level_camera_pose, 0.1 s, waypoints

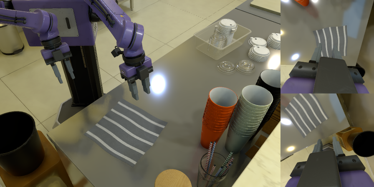R -287 613 695, 22 93 -31, -87 5 -49, 36. L -4 590 588, 14 98 -13, -81 4 -58, 37. Camera 816, -1 71 70, 100 1 0
R428653424522593469413505451036 L499647397514598487419504442037

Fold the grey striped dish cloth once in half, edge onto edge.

R435662413528590466417504444027 L496658384518597484425503434029
